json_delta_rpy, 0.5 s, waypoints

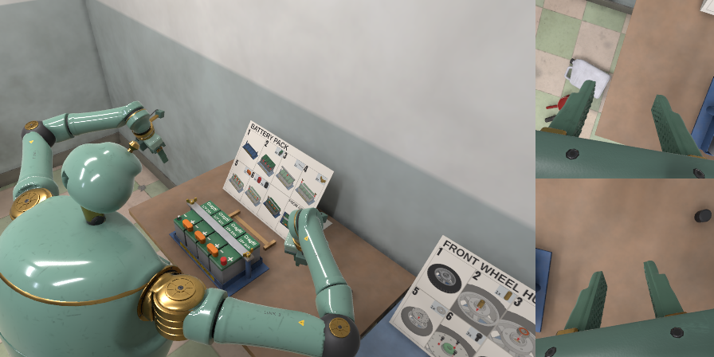R 487 -338 910, 22 2 -98, 21 -98 3, 40. L 563 317 990, 34 5 -94, -17 -98 -12, 60. Base. Camera -185 -624 1800, 66 42 -62, 55 -84 2

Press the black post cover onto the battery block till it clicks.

{"right": {"position": {"x": 60.0, "y": -111.6, "z": -32.6}, "rotation": {"roll": 2.0, "pitch": -5.9, "yaw": -32.2}}, "left": {"position": {"x": 0.0, "y": 0.1, "z": 0.0}}, "base": {"forward": 0.2, "left": 0.0, "turn_left": 0.0}}
